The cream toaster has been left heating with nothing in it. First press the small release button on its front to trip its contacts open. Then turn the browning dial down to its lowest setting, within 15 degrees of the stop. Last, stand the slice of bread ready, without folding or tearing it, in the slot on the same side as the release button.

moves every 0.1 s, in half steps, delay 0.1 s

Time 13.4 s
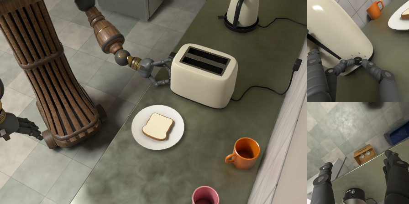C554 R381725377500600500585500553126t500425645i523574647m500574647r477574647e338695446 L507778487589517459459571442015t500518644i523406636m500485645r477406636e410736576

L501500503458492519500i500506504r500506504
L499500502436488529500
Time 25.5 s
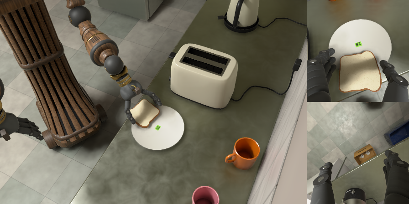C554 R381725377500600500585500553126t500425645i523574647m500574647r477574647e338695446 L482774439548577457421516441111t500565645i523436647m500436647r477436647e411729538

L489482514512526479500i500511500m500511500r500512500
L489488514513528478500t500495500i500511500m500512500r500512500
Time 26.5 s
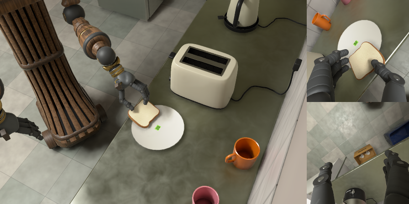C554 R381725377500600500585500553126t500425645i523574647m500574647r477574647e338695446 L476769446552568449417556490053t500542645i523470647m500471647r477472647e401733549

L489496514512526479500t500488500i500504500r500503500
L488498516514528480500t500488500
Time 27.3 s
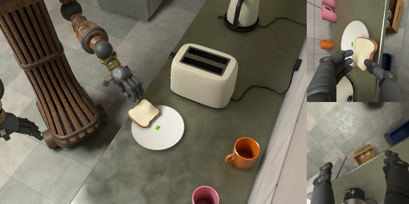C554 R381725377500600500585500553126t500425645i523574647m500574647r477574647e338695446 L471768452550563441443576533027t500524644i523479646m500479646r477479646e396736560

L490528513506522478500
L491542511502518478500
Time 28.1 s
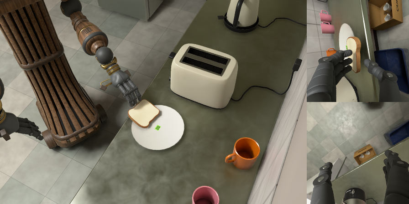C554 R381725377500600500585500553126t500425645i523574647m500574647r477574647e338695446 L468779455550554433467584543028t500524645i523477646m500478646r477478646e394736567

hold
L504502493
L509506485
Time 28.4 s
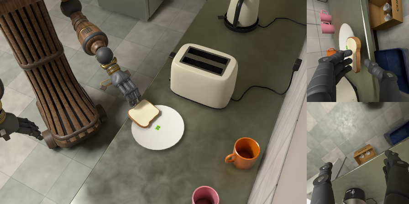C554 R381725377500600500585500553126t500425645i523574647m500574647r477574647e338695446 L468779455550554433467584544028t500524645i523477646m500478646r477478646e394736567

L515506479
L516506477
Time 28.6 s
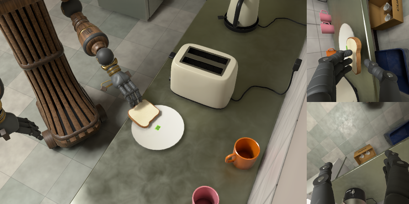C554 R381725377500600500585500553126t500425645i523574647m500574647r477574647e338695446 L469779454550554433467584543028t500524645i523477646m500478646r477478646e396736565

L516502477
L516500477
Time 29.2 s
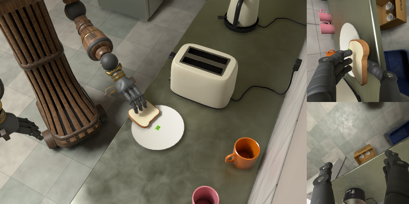C554 R381725377500600500585500553126t500425645i523574647m500574647r477574647e338695446 L474780447550554433467584543028t500524645i523478646m500479646r477478646e401735558

L496500502t500496500i500505500m500504500r500504500
Lt500496500i500505500m500504500r500504500
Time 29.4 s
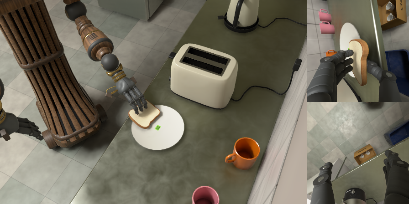C554 R381725377500600500585500553126t500425645i523574647m500574647r477574647e338695446 L475780446550555433467584544022t500521645i523481646m500482646r477481646e402735558

L498500503t500496500i500505500m500504500r500504500
L498500503t500496500i500505500m500504500r500504500
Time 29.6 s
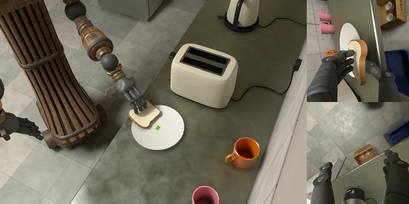C554 R381725377500600500585500553126t500425645i523574647m500574647r477574647e338695446 L474780446550555433467584543018t500520645i523484646m500484646r477483646e401735558

Lt500496500i500505500m500504500r500504500
L499498502t500496500m500504500r500504500
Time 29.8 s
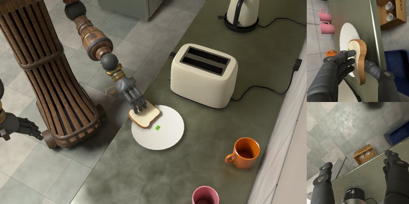C554 R381725377500600500585500553126t500425645i523574647m500574647r477574647e338695446 L474780447550555433467584543014t500518645i523487647m500486646r477485646e401735558

L499498502t500496500r500504500
Lt500498500m500501500r500501500
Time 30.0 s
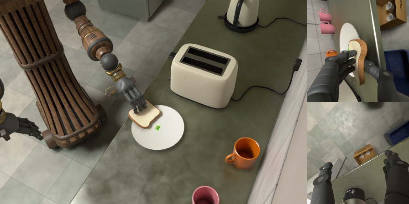C554 R381725377500600500585500553126t500425645i523574647m500574647r477574647e338695446 L474780447550555433467584543010t500516645i523489647m500488647r477488646e401735558

Lt500497499i500502500m500502500r500501500
Lt500497499
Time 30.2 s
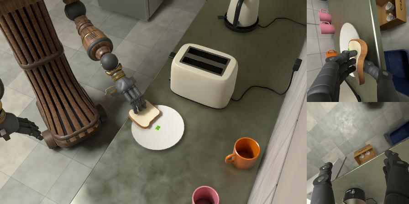C554 R381725377500600500585500553126t500425645i523574647m500574647r477574647e338695446 L474780447550555433467584544008t500514645i523490647m500489647r477489646e401735559

Li500502499m500502499
Li500502499m500502499r500501500
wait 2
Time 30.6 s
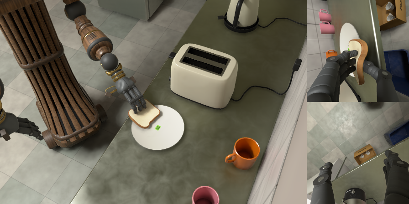C554 R381725377500600500585500553126t500425645i523574647m500574647r477574647e338695446 L474780447550555433467584544006t500513644i523491646m500490646r477489646e401735559

L499492502
L500482500
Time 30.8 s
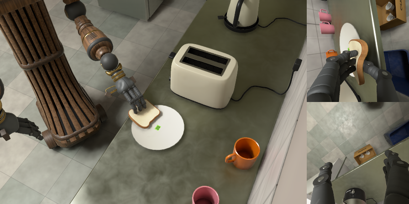C554 R381725377500600500585500553126t500425645i523574647m500574647r477574647e338695446 L474780447550555433467584544005t500513644i523491646m500490646r477490646e401735559

L501466498503500502500
L503454495507500504500i500501500
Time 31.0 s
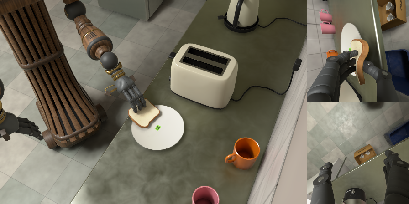C554 R381725377500600500585500553126t500425645i523574647m500574647r477574647e338695446 L474779447550555433467584544005t500513644i523491646m500490646r477490646e401735559

L507438492511500509500
L507430492513500510500
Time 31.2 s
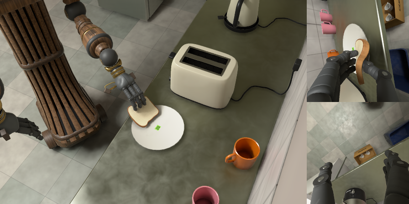C554 R381725377500600500585500553126t500425645i523574647m500574647r477574647e338695446 L474773446549558435465581547005t500513644i523492646m500490646r477490646e401735558

L507440492511500509500
L503462495508500507500
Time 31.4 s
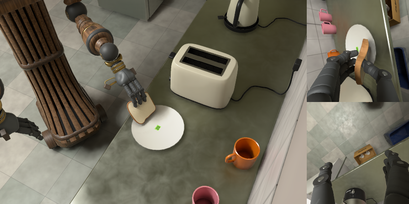C554 R381725377500600500585500553126t500425645i523574647m500574647r477574647e338695446 L475765446547563438462578550005t500513644i523492646m500490646r477490646e403735555

L504480498
L502494501502500501500
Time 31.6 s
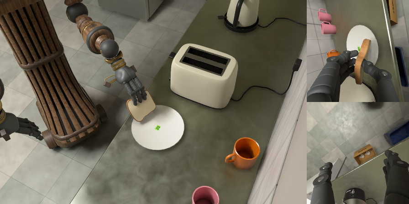C554 R381725377500600500585500553126t500425645i523574647m500574647r477574647e338695446 L476762445545565439461576552005t500513644i523492646m500490646r477490646e404734553

hold
hold
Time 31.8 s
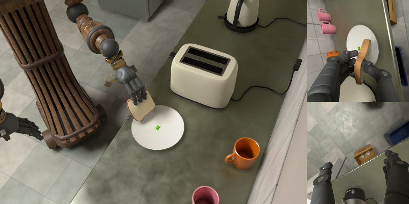C554 R381725377500600500585500553126t500425645i523574647m500574647r477574647e338695446 L476762445545566440460575553005t500513644i523492646m500490646r477490646e405734553

hold
hold
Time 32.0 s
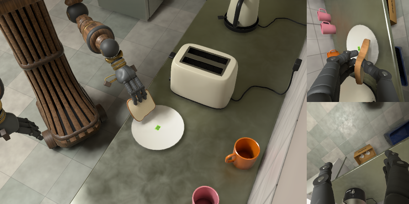C554 R381725377500600500585500553126t500425645i523574647m500574647r477574647e338695446 L476762445545566440460575552005t500513644i523492646m500490646r477490646e405734553

L504494500499496502500
L511486504497492505500
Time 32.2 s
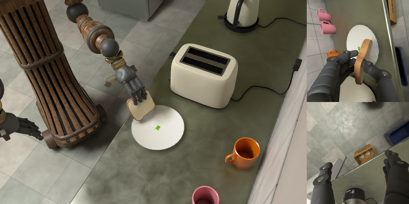C554 R381725377500600500585500553126t500425645i523574647m500574647r477574647e338695446 L476762445545566440460575552005t500513644i523492646m500490646r477490646e405734553

L522474506497484510500
L531466507495476516500
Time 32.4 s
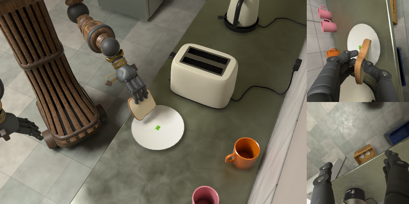C554 R381725377500600500585500553126t500425645i523574647m500574647r477574647e338695446 L477760446546566441456575550005t500513644i523492646m500490646r477490646e406734552

L537458504493472519500r500501500
L540454503493470519500
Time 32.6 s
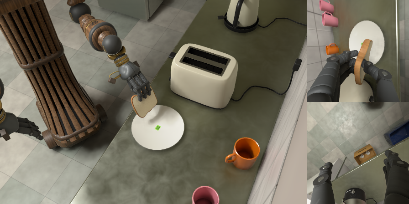C554 R381725377500600500585500553126t500425645i523574647m500574647r477574647e338695446 L481756446547568444446573543005t500513644i523492646m500490646r477490646e408733551

L538450502494470522500
L538448502494470522500t500498500i500501500m500502500
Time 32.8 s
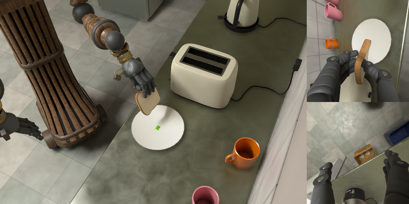C554 R381725377500600500585500553126t500425645i523574647m500574647r477574647e338695446 L486751447548570448437569535005t500513644i523492646m500490646r477491646e413732548

L537448501492470521500
L537448501492468521500
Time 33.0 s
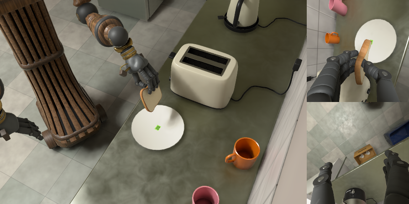C554 R381725377500600500585500553126t500425645i523574647m500574647r477574647e338695446 L490745447548573451428564525004t500512644i523492646m500490647r477491646e418730545

L535448500492468521500t500498499i500501500
L535448500493470519500r500501500
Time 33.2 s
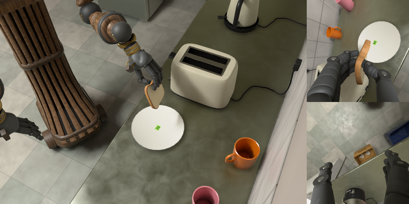C554 R381725377500600500585500553126t500425645i523574647m500574647r477574647e338695446 L494739447548575455420559514004t500512645i523493646m500490647r477491646e423727542

L537448501493470519500
L536446503494470522500t500499500
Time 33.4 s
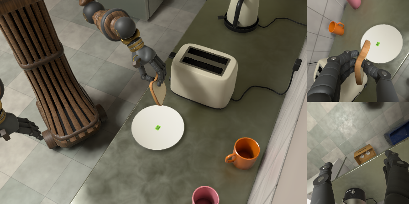C554 R381725377500600500585500553126t500425645i523574647m500574647r477574647e338695446 L497735447547577457416554506004t500512644i523493646m500490647r477491646e428724539

L536448505494470522500
L537450508493468519500t500500501r500499500
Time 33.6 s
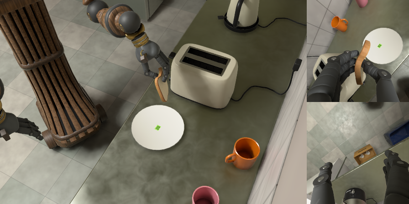C554 R381725377500600500585500553126t500425645i523574647m500574647r477574647e338695446 L502728447545581461411545492004t500512644i523493646m500490647r477491646e433721535

L538454511493468519500
L538456514493468519500t500499500
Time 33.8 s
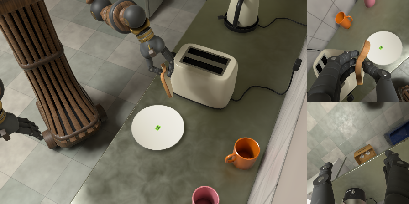C554 R381725377500600500585500553126t500425645i523574647m500574647r477574647e338695446 L506723448543583465410538479004t500512645i523493646m500490647r477491646e438716533

L541458517496468519500
L543462521496468519500r500501500
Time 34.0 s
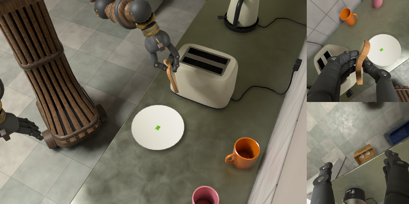C554 R381725377500600500585500553126t500425645i523574647m500574647r477574647e338695446 L510719450541585468411531468004t500512645i523493646m500491647r477490646e443712531

L547466523496468519500
L548470529496468519500
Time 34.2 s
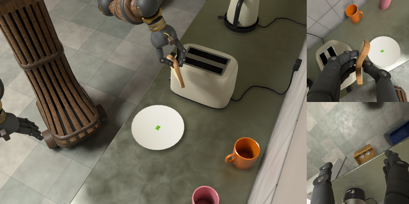C554 R381725377500600500585500553126t500425645i523574647m500574647r477574647e338695446 L515715452539588472413524456004t500512645i523493646m500491647r477491646e448708530

L551476535496468519500
L554482539497468517500
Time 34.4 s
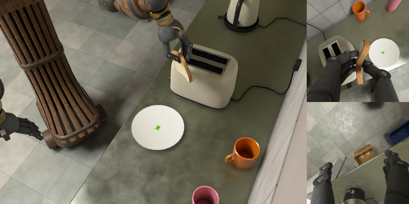C554 R381725377500600500585500553126t500425645i523574647m500574647r477574647e338695446 L521712455536590475418517446004t500512645i523493646m500491647r477491646e453703530

L557488545497466517500
L560494552497466517500
